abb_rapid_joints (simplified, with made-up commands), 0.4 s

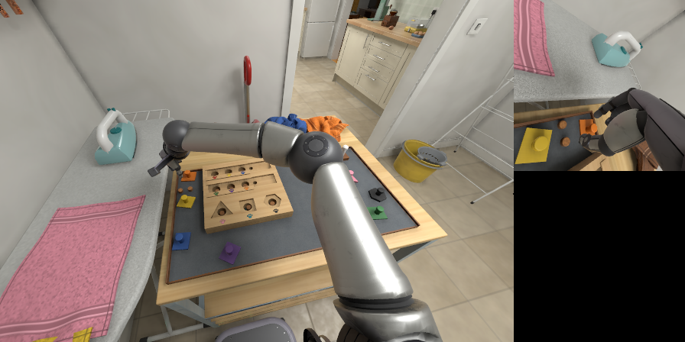R joints 108 7 73 73 -88 -50 34, 573 143 973, 0 0 -100, 81 59 0, 19, tips 13 17 105, 13 61 106, 5 37 63, -8 34 55. Torso joints 728. Base. Head -12 47. Camera 129 -18 1401, 67 -15 -73, -21 -98 0
MoveAbsJ [108.2,7.0,73.0,72.9,-88.4,-49.6,34.3], v10, fine, tool0;
g_MoveTo 18.8;
Set_thumb [12.7,17.5,104.6];
Set_index [12.9,60.9,105.6];
Set_middle [4.8,36.9,62.5];
Set_ring [-8.1,34.2,55.3];
Set_torso [727.8];
Set_base [0.0,0.0,0.0];
Set_head [-12.4,46.8];

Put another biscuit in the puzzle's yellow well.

MoveAbsJ [101.8,9.8,71.2,72.3,-87.5,-43.0,23.0], v150, fine, tool0;
g_MoveTo 18.7;
Set_thumb [12.0,18.0,104.6];
Set_index [12.3,60.6,105.5];
Set_middle [4.7,37.0,62.5];
Set_ring [-8.2,34.1,54.5];
Set_base [-0.1,-0.1,0.0];
